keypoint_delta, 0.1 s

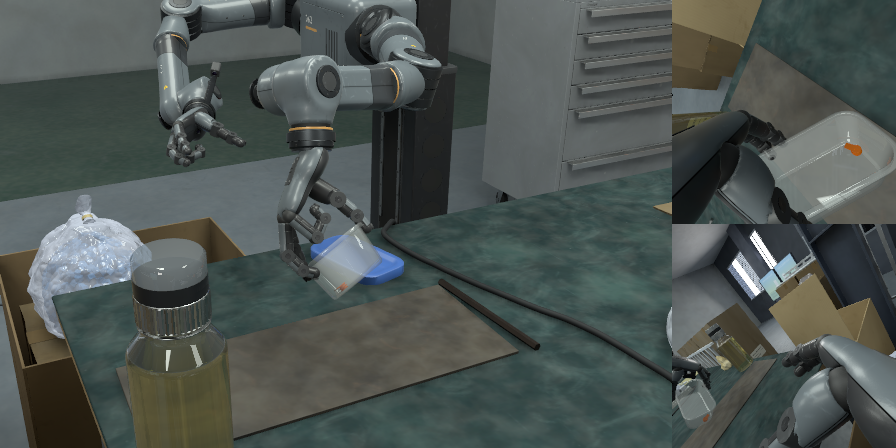R -227 464 1408, 64 29 -71, -74 -1 -67, 96, tips 17 -13 122, 29 106 123, 6 107 125, -13 41 66. L 0 466 987, 61 78 -17, 76 -51 41, 83, tips 17 3 124, 28 -99 125, 6 -93 124, -14 -43 56. Camera 623, 0 40 92, 100 0 0

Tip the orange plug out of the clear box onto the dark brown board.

R501499500499501500499500500t500499500i500500501m500500500r500500500 L502527483510459451543461466t502473501i499511502m500514499r500500500
